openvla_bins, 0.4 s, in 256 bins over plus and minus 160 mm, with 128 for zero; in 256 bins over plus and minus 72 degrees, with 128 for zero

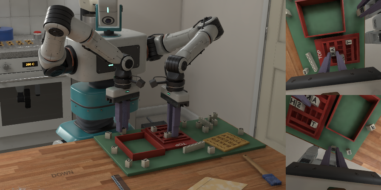R -79 125 1657, -3 95 31, -73 19 -66, 20. L 111 136 1608, -2 95 32, -43 -29 85, 22. Base. Camera 677, 2 -95 -31

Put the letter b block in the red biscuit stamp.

135 96 114 128 121 126 36 134 109 117 128 136 131 45 128 128 128
